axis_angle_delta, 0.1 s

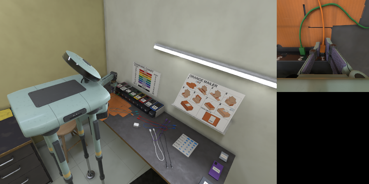R 713 469 793, -2 -1 -100, 0 100 -1, 15. Base. Camera -204 -777 1808, 63 56 -55, 70 -71 8

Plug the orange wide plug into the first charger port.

position: 0.9 -0.1 0.0; rotation: 0.13 -0.98 0.12 1.2; gripper: 0.0
base: 0.0 0.0 0.0
